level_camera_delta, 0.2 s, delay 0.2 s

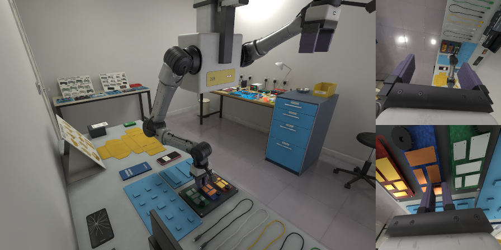R 48 603 680, -1 100 -1, -80 -1 -60, 17. L 379 14 583, 0 100 0, -80 0 -59, 94. Base. Camera 1449, -1 40 91, 100 2 0

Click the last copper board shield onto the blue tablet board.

R500503501500498498492 L500500500 B500500500
